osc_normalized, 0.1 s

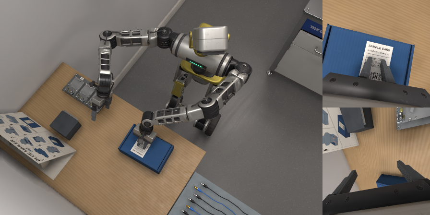R 551 -320 180, 50 0 -87, -87 1 -50, 110. L 580 -60 95, 42 -1 -91, -1 -100 0, 24. Base. Camera 868 271 1615, -32 -21 -92, -50 87 -3

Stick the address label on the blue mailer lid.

[0.000, 0.000, 0.000, 0.000, 0.000, 0.000, -1.00, -0.082, 0.002, 0.011, 0.000, 0.000, 0.000, 0.55, 0.000, 0.000, 0.000]
